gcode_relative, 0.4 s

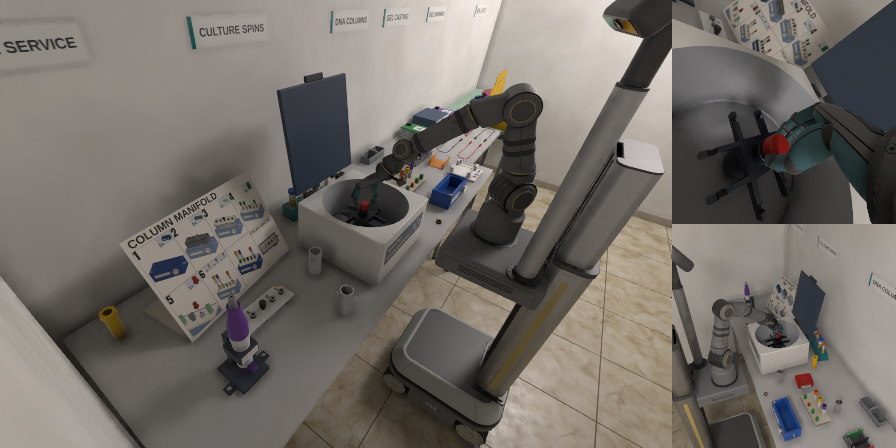R 446 198 927, -2 2 -100, 84 54 -1, 27, tips 13 18 105, 18 58 105, 4 57 105. Base. Camera 23 1004 1517, 44 -67 -60, -81 -58 5

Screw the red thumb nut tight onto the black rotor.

G91 G1 X0.6 Y-0.7 Z-0.5 A-0.4 B0.6 C-29.6 S11.8
